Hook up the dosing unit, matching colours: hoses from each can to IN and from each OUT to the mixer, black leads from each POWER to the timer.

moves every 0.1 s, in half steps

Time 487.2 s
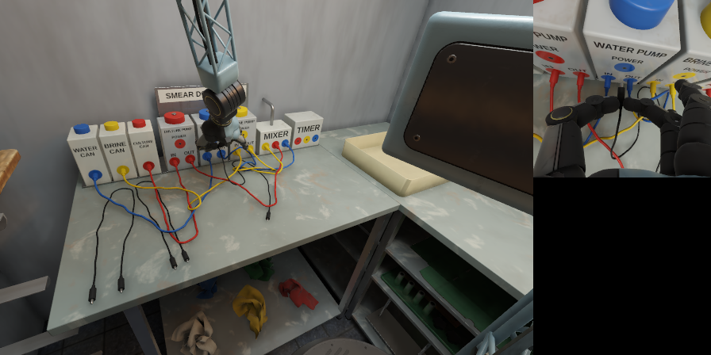C535 R469608446483580557588487545004t500484658i530595676m500511661r470594677e478448357

R495498511501504498500
R499500504t500521485i500497501m500468475r500498501
R501500502500500500500t500518487i500493503m500472479r500494502
Rt500515490i500493503m500477484r500493503
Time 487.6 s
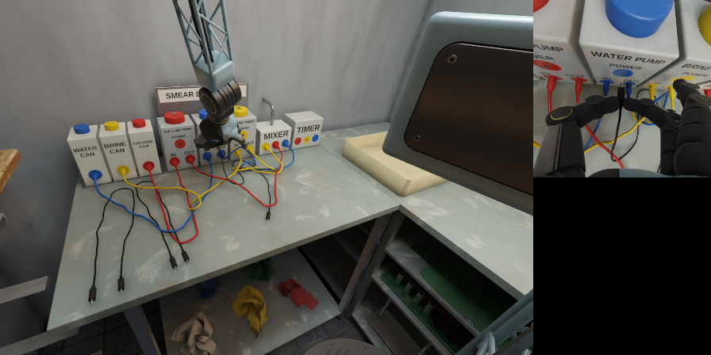C535 R468608448485580558589486543004t500483658i530592677m500511661r470592678e478449356

Rt500512492i500497501m500480487r500497501
Ri500509496r500509496
Ri500523488r500523488
Ri500523488r500523488
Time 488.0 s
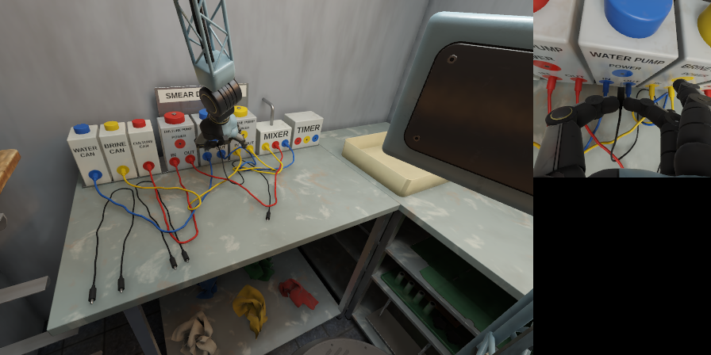C535 R468608448484580558589486543005t500483658i530597675m500511661r470597675e478449356

Ri500522486r500522486
Ri500518487r500518487
Ri500514489r500514489
Ri500509493
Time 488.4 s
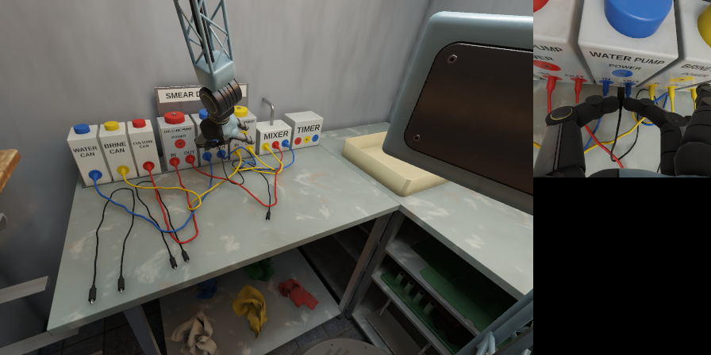C535 R468608448484580558589486543005t500483658i530622659m500511661r470622659e478449356

hold
hold
hold
R496500507498502499500
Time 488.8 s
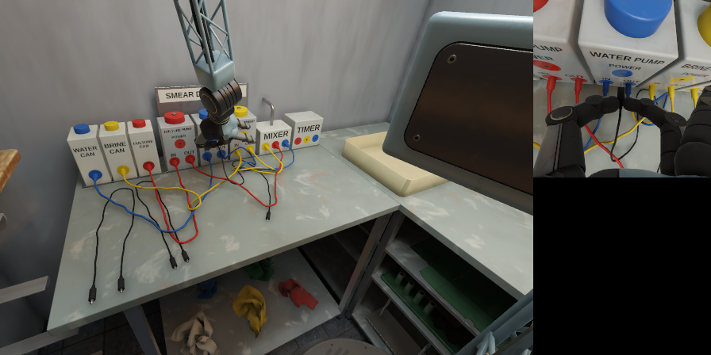C535 R468608448485580558589486543005t500483658i530626656m500511661r470625656e478449356

R492498514496502499500
R491498516
R494498515
R497498510
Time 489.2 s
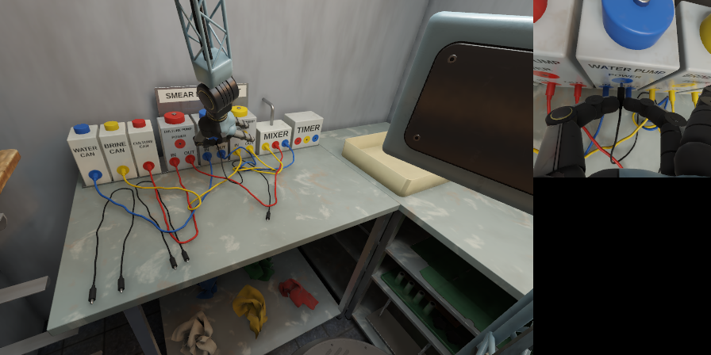C535 R467608451485581556589486543005t500483658i530626656m500511661r470625656e479449359

R497498510
hold
R497500503
hold
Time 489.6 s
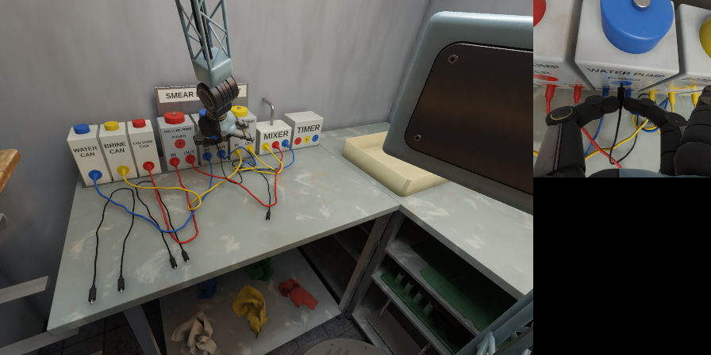C535 R466608452485581556589486543005t500483658i530626656m500511661r470625656e480449359

hold
hold
R498498506
R497498510
R497498512
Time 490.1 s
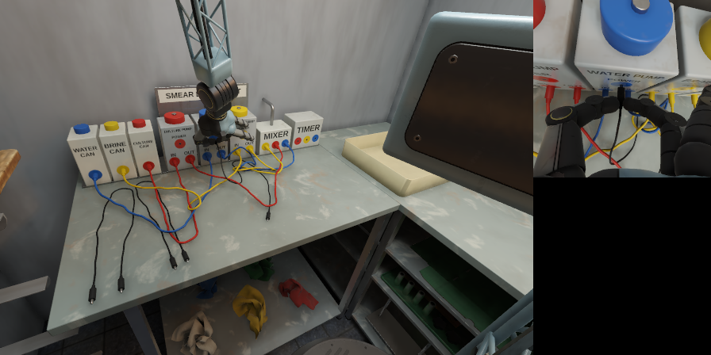C535 R466608453485581556589486543005t500483658i530626656m500511661r470625656e480449360

R497498512
hold
R495498509
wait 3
R498500506t500506496m500489494
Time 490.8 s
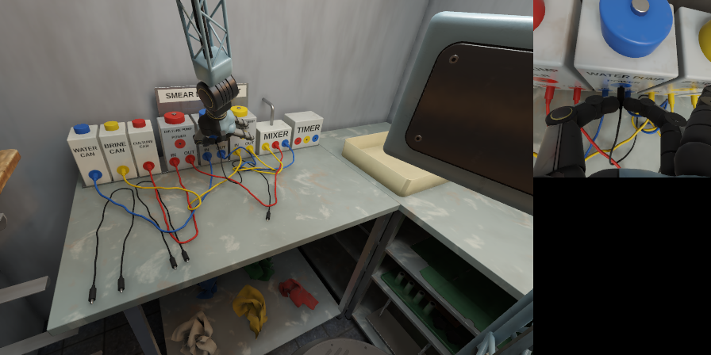C535 R466608453486581556589486543005t500483658i530626656m500511661r470625656e480449360

R499500502t500500501m500499500
R500500500t500499500m500501500
R500500500504500501500
R504504495517498507500t500499499m500502500
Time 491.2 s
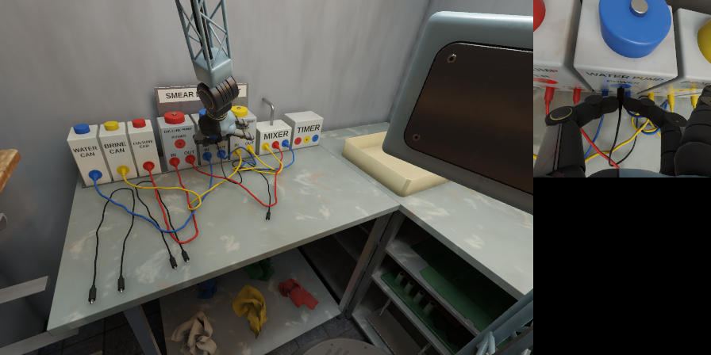C535 R466607453484580558589486543006t500482658i530626656m500512661r470625656e479449359

R505508491533496516500t500498500m500502500e450570427
R506508487544494521500t500495500m500505500e442602406
R505508489548494522500t500497500i500499501m500505499e449620404
R507510492548494522500t500499500r500499501e461630413
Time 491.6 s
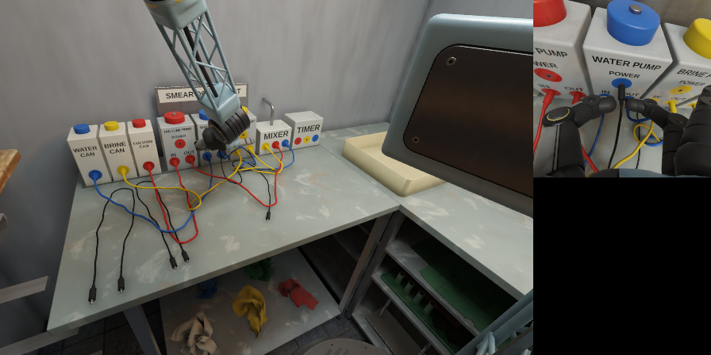C535 R467609452471556578589486543014t500479658i530626656m500516661r470625656e470467343

R507510492546494522500t500501500
R506508493533496514500
R504508495517498507500t500501500
hold
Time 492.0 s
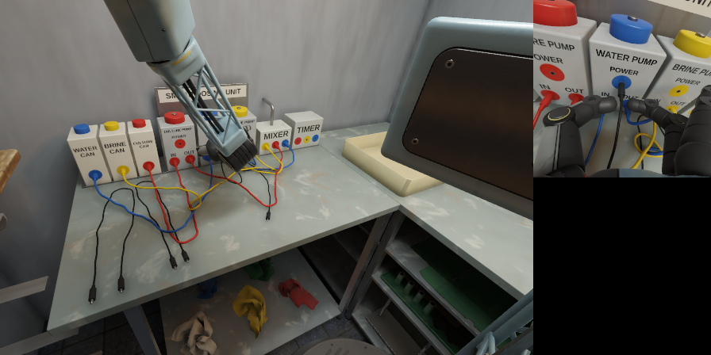C535 R467610451465538586589486543014t500480658i530625656m500517661r470625657e467486334

hold
hold
R500500500
Rt500502500m500498500
Rt500505500m500494500
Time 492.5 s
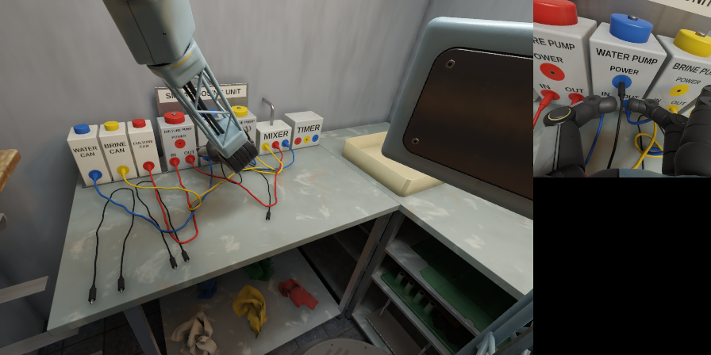C535 R467610451465537586589486543013t500480658i530625656m500517661r470624657e467487334

hold
Rt500505500m500494500
Rt500504500m500494500
Rt500504500m500494500
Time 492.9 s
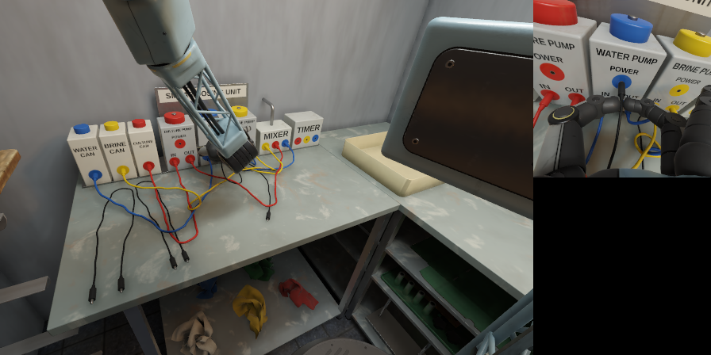C535 R467610451465537586589486543002t500485658i530625656m500511661r470624657e467487334

Rt500504499m500494499
Rt500505499m500498499
Rt500504497i500498501m500493495r500498502
R499498504i500497503r500496504
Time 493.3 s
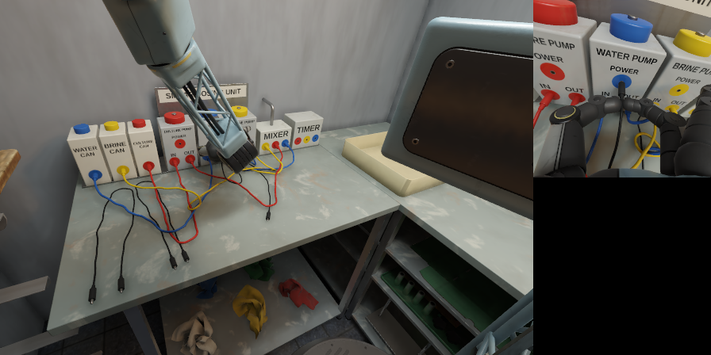C535 R467610450465537586589486543000t500487659i530625657m500510661r470624657e467487334

R498494508i500496503m500492495r500494505
R497494510i500493505m500491496
R495496511t500505498i500496504m500491496
R493496517m500490495r500496503
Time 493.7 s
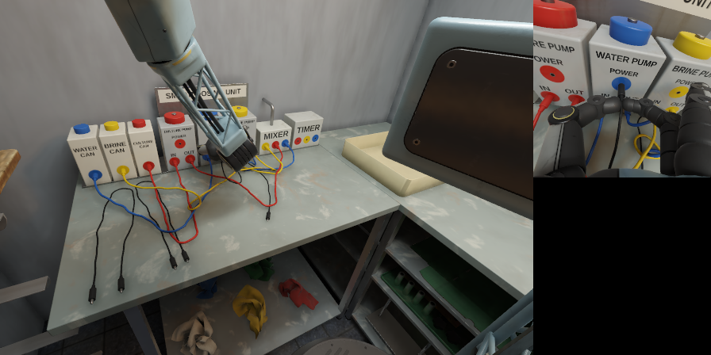C535 R467609451465537586589486543000t500486658i530615665m500510660r470618662e467486334

R491496522t500506497i500504497m500489495r500496503
R492496521m500488494r500496503
R492494519t500507497
R494496519t500508497m500487494e501504502
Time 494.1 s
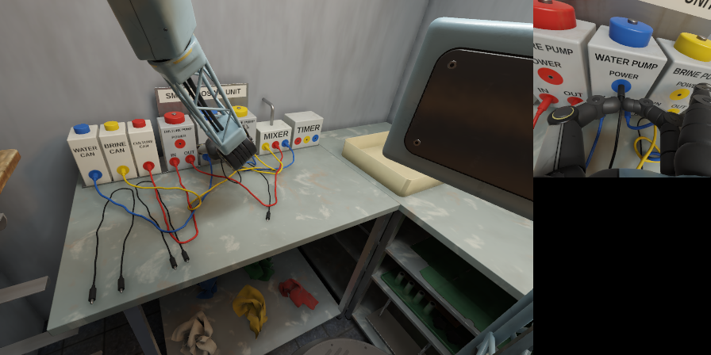C535 R466609452465537586589486543001t500486657i530618663m500510660r470614665e467486335

R496498522m500486493e503510505
R493498523t500509496r500499501e504506509
R489496522e503498511
Rt500510496i500499500m500484492r500498501
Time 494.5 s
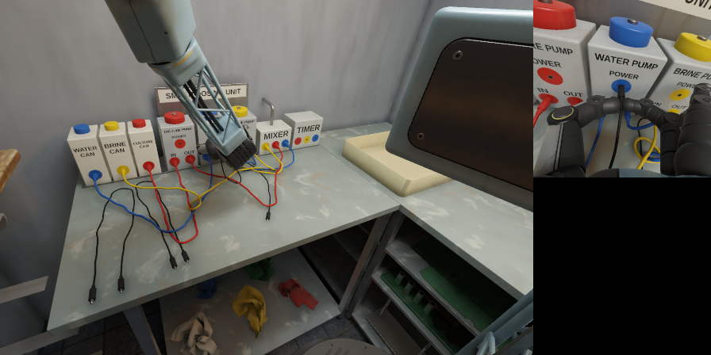C535 R466609453465537586589486543001t500486657i530618663m500510660r470614666e467487334

R492496521
R496496515t500511496i500499500m500483491
R500498508i500495504m500482490r500499501
R500498506
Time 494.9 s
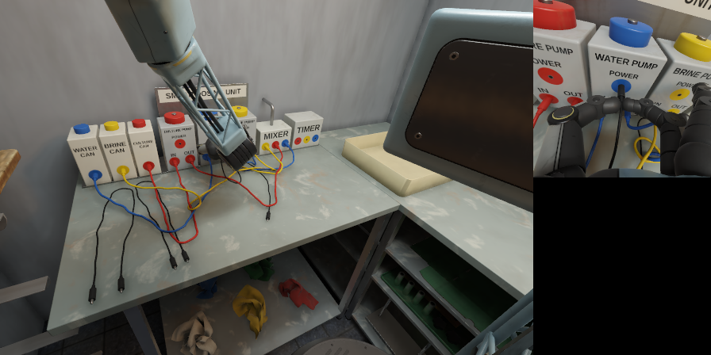C535 R466609452465537586589486543001t500486657i530615665m500510660r470612667e467486334

R500498508500502500500t500512494i500494504m500481489r500498501
R500498508i500497502m500480488r500498501
hold
Rt500513493i500498501m500479487r500499501
Rm500478486e505488520
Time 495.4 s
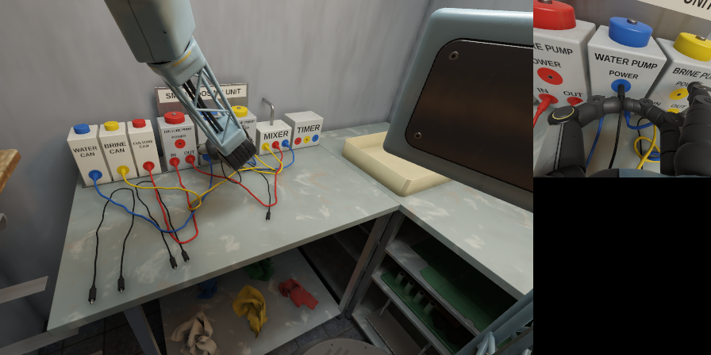C535 R466609452465537586590486542000t500486658i530611668m500510661r470610668e467486334

Re510474543
Rt500514492i500498501m500477485r500498501e516466559
R498498508e516468561
Rt500515491m500476484r500498501e518470559
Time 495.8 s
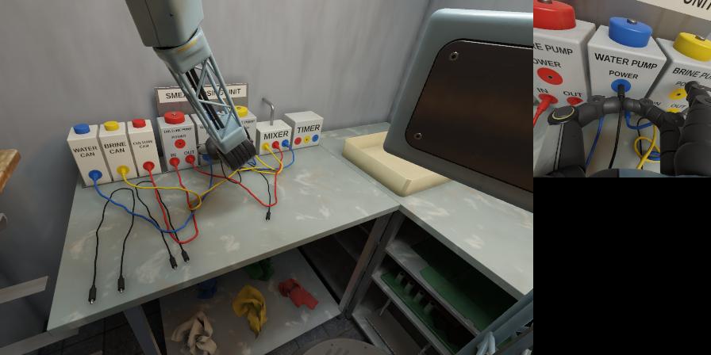C535 R466609452466537586590486542000t500486658i530608669m500509661r470608670e469480344

Rt500516491i500499501m500475483e524474561
hold
Rt500516490i500498501m500474482r500498501
hold
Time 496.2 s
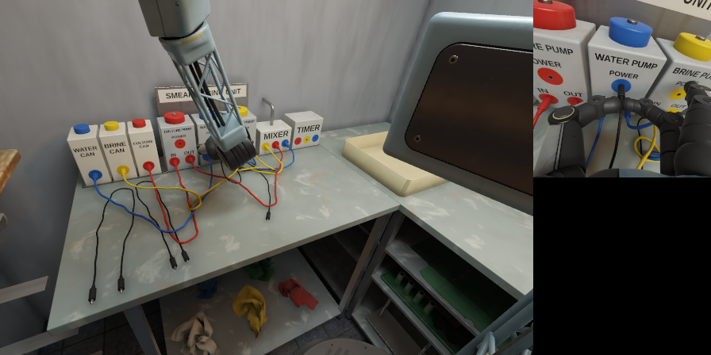C535 R466609452465537586590486542000t500486658i530607670m500510661r470607670e471478349

Rt500517489i500498501m500472480r500498501
hold
Rt500518489i500498501m500471479r500498501
R498496508
Rt500519488i500498501m500470478r500498502e587440665
Re588440668
Rt500519487i500498501m500469476r500498501e592440671
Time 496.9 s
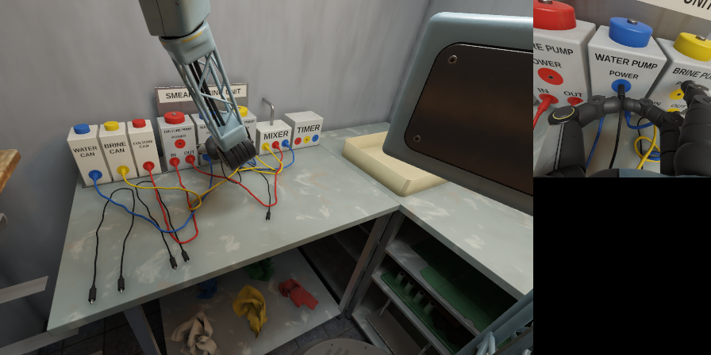C535 R466609452465537586590486542000t500486658i530603672m500510661r470604672e471478349

R495496509e551456609
Rt500520486i500498501m500468475e616430709
Ri500498501m500467474r500498501e674442759
R495490511501498502500e662460716
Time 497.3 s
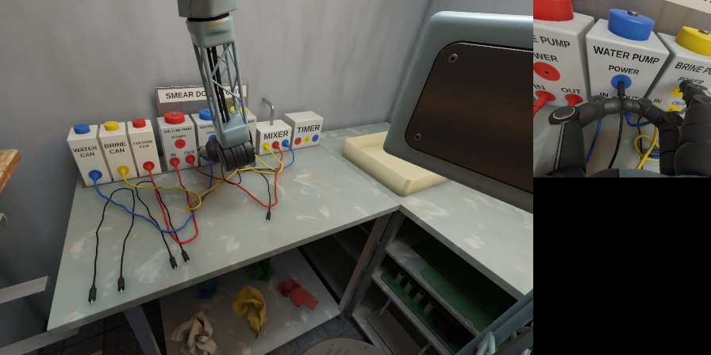C535 R467612452466538586590485541000t500487657i530601673m500508660r470602673e482472370

Rt500520487i500498501r500498501e643468673
Ri500498501m500468475r500498501e618486630
Rt500521487e595494595
Rt500521486i500498501m500467474r500498501e564502558
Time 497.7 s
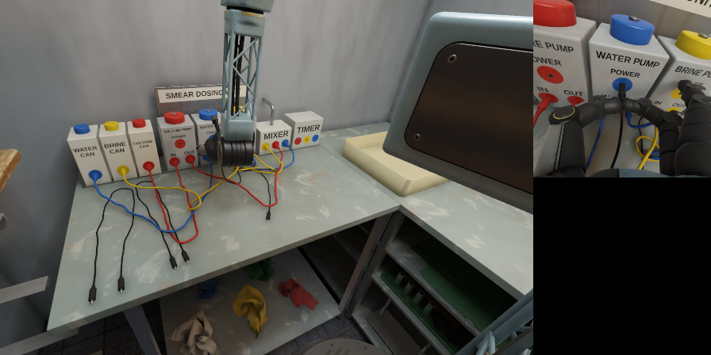C535 R466611452466538586590485542000t500487657i530599674m500508659r470599674e503469395

Ri500498501m500467473r500498501e552504544
R497488510i500499501m500467474e547506539
R500488506t500514491i500507497m500478483r500507496e520500516
R501488504t500500498i500519488m500497495r500517490e497494497
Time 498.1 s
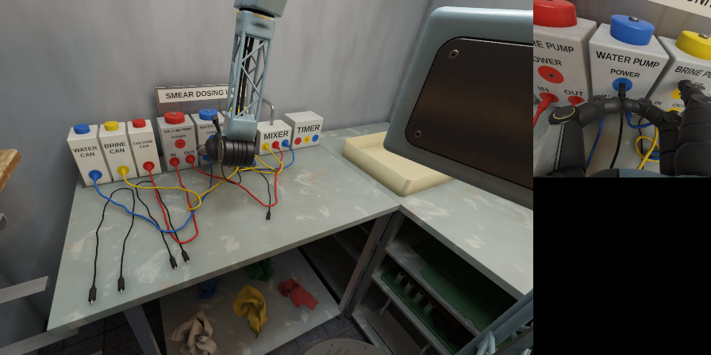C535 R467611452465538586589486542000t500487657i530602673m500507659r470601673e511470401

Rt500492501i500523485m500511500r500521487
R499488502t500491501m500513501r500519487
R502494501t500491502i500511491m500513502r500512490
R502496494t500495501i500504496m500506501
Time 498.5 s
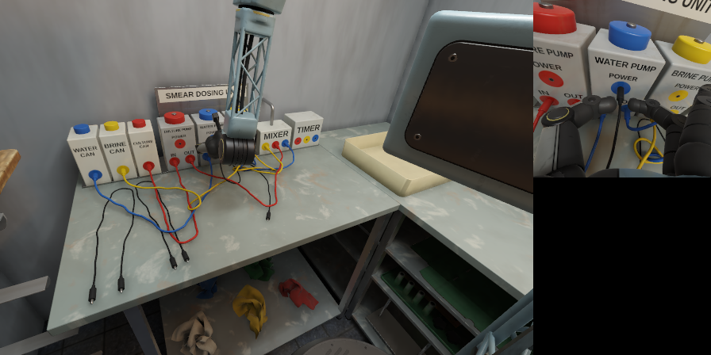C535 R467609452465537586590486542018t500479658i530623659m500520660r470622659e511469401

R504484485498504499500t500498500m500501500
R505474474494510498500r500505496
R506472464485524496500t500501500i500503497r500505496
R509480457477536493500i500503497m500499500
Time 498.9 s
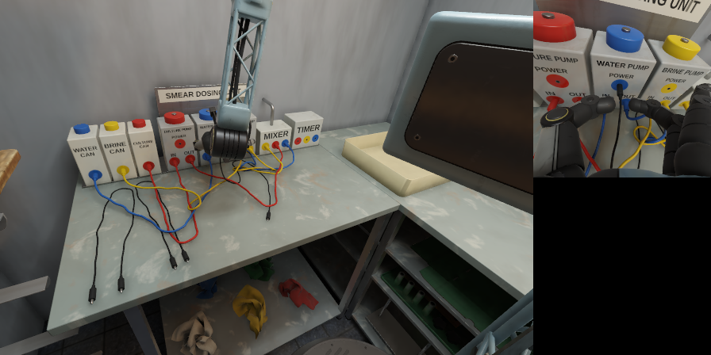C535 R468604446477544587594487532019t500478657i530620661m500520660r470623658e510462400

R509486457473544492500
R509494457469550493500i500503497
R508498459466552496500i500503497
R508498459465556500500i500503497
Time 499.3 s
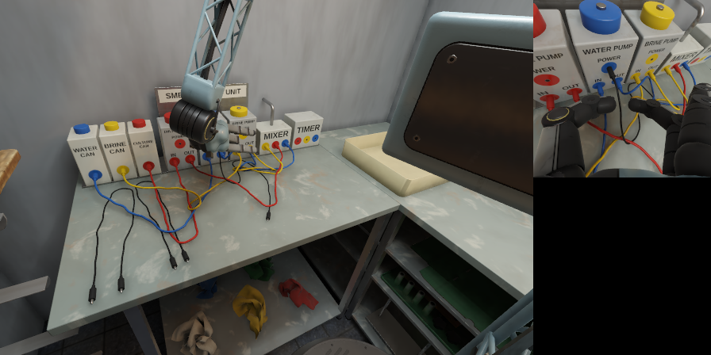C535 R471603436509563577599488499018t500478658i530618663m500520660r470625657e511455399

R510498457464558502500i500503497
R513498456463562506500i500503497
R515500456464564510500
R517500457466564515500i500505496
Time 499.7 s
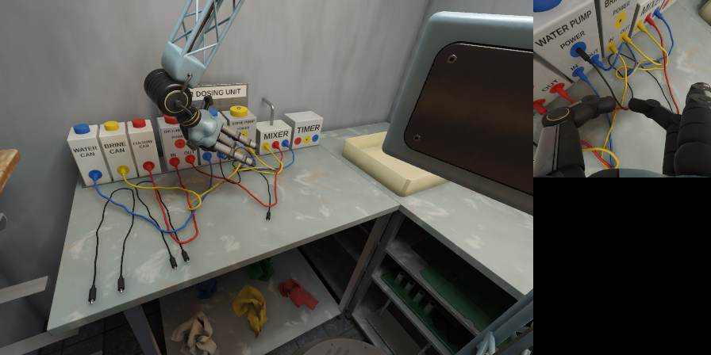C535 R474603426533581548590488458018t500478658i530615665m500520660r470625657e517453403

R519500458470566518500i500506495
R520500460473566519500
R521502463477568520500i500505496
R524504461481568522500i500505496
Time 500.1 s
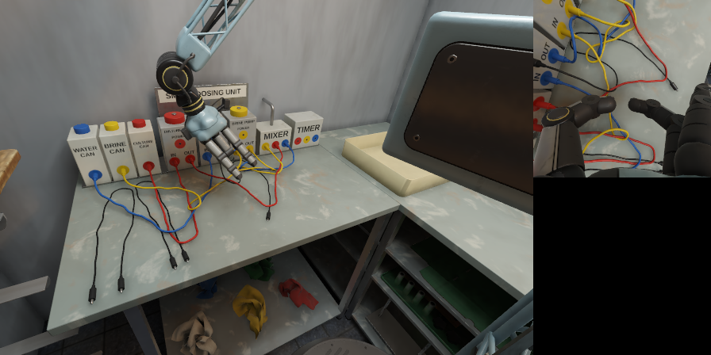C535 R479604416536592515560490421018t500478658i530620661m500520660r470625657e530454411

R525504464487570521500i500505496e575506536
R527506464490570520500i500503497e576502533
R529506467493570517500e573502530
R528506469496572515500e564496523
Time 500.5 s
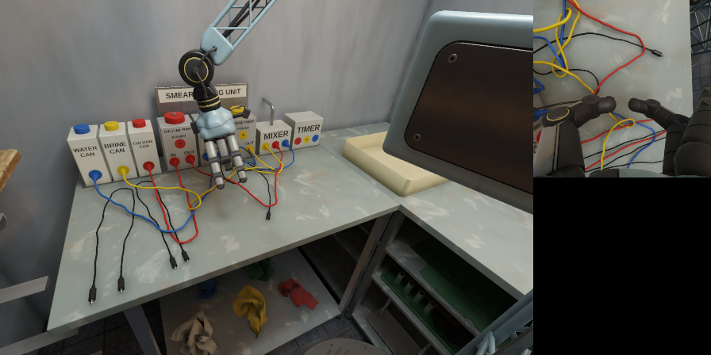C535 R484605408525597494514491401018t500478658i530624658m500520660r470625657e545454418

R529508471499574512500e556490516
R531510474500572508500
R530508475499572504500
R529508479496572499500
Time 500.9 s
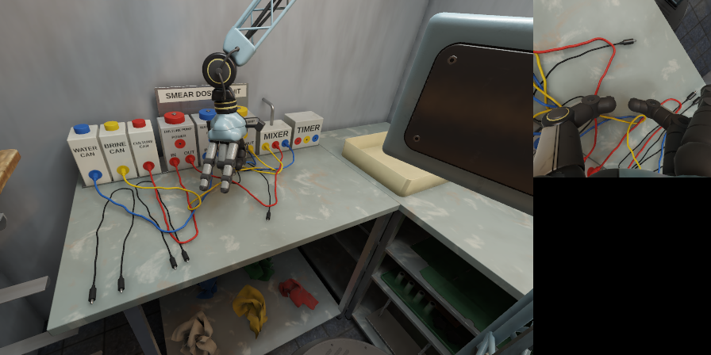C535 R490607402514598484461491409018t500478658i530624657m500520660r470625657e555451420

R530510482495572496500
R531512486493572496500
R532512491491570495500
R533512493488570492500
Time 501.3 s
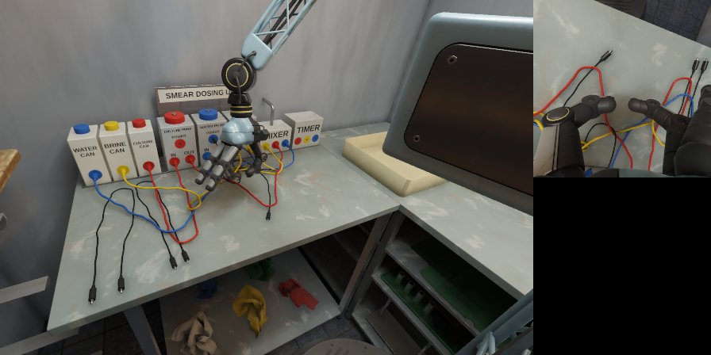C535 R496609399506596474419489443018t500478658i530624657m500520660r470625657e562451422

R535512496483568493500
R534514497479568494500
R541516502472562496500e608556521
R546520507465554498500e625584520
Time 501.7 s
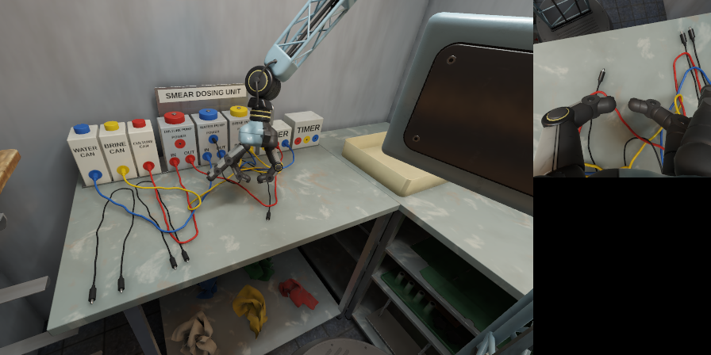C535 R504612398493590457401488490018t500478658i530625657m500520660r470625657e578458426

R553528511461540499500e632602512
R559534517458524502500
R554536514463510504500e596618493
R541532510476502503500e559588490
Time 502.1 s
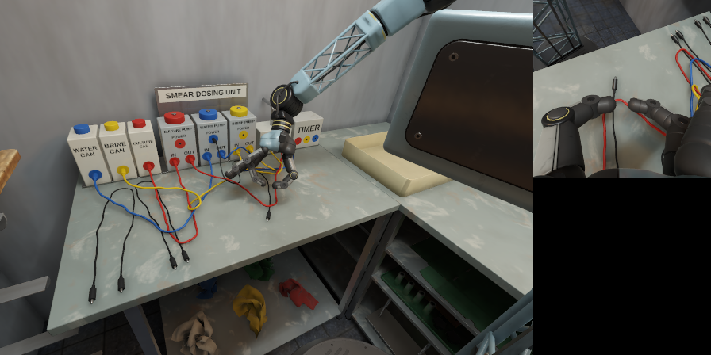C535 R516619401484575436401487510018t500478658i530625657m500520660r470625657e603481426

R524526505487500500500e529552492
R510516501e509524496
Re496504501
R502502501
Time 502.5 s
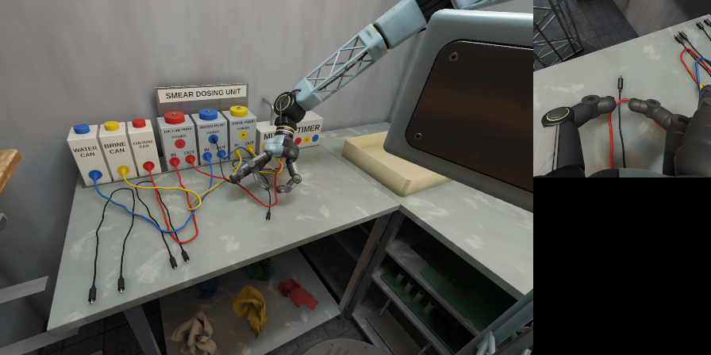C535 R518622401484573433401488511018t500478658i530625657m500520660r470625657e607488425

R500502500
hold
hold
hold
R495512480
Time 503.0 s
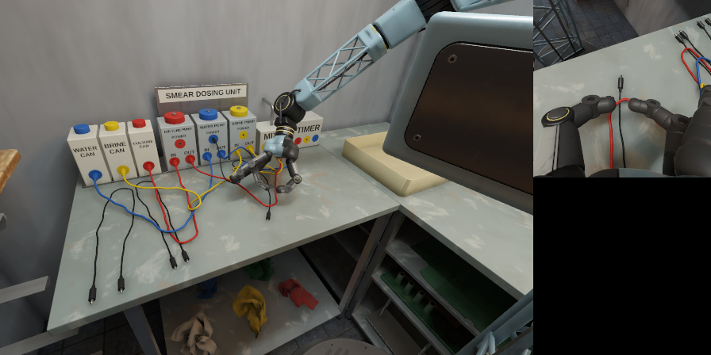C535 R518622401484573433401488511018t500478658i530625657m500520660r470625657e606488425

R493526460
R491536452499502502500
R490538455
R494538469
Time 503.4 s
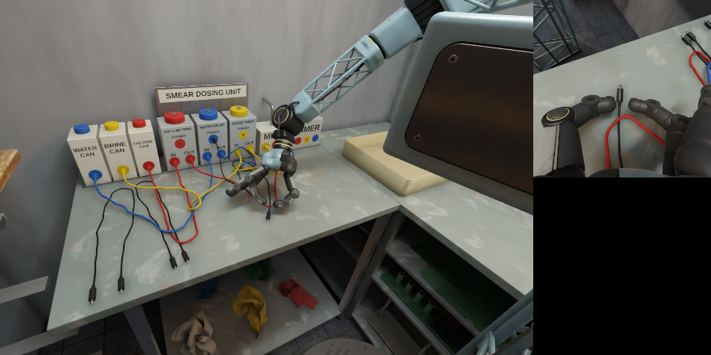C535 R516630391483572433401487511018t500478658i530625657m500520660r470625657e605493425

R496534484
R498526493
R499518498
R498510499
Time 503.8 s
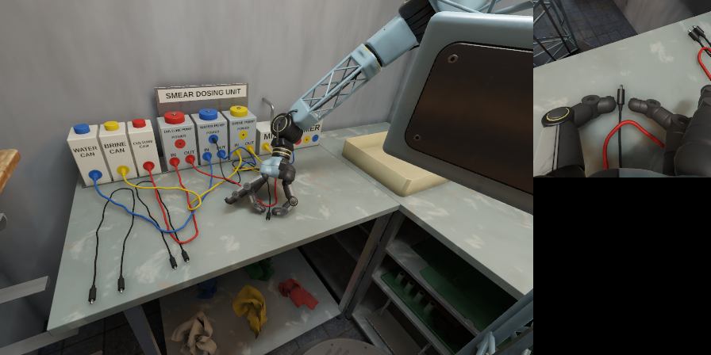C535 R515635389483572433401487511018t500479657i530625657m500520660r470625657e603498425

R498506499
hold
hold
Rt500502501m500497500
Rt500504501m500495500
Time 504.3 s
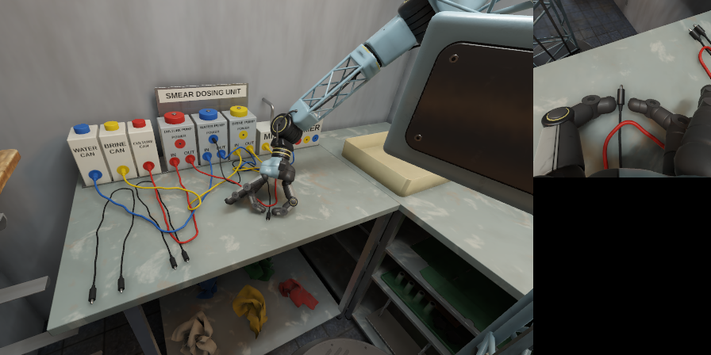C535 R515635389483573433401488512016t500479657i530625657m500518660r470625657e602498425

hold
Rt500504501m500495500
Rt500503501m500495500
Rt500503500m500495500
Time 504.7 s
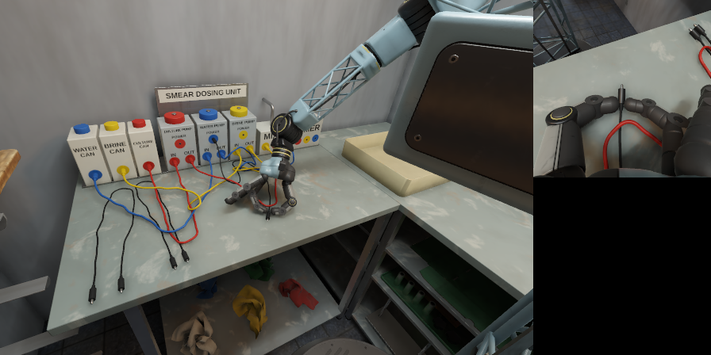C535 R515635390483573433401488511006t500483658i530625657m500513660r470625657e602498425

Rt500503500m500495500
Rt500500499i500499501m500498498r500499501
Rt500501499i500493506m500497497r500496504
Rr500493506
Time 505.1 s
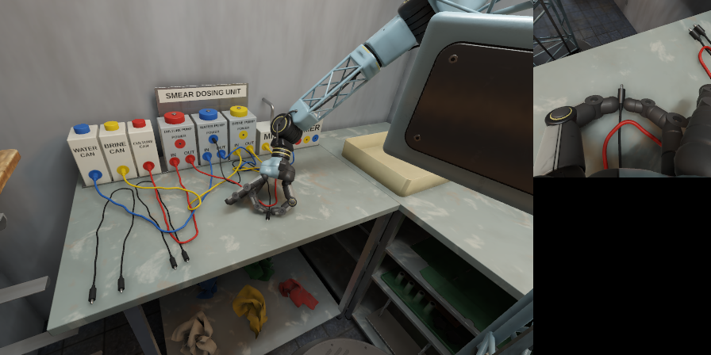C535 R515636390483573433401487511006t500483657i530621660m500512660r470623659e602498425

Rt500502499i500492506m500496498r500492506
Ri500492506r500493506
Ri500492506m500496499r500492506
Ri500492505
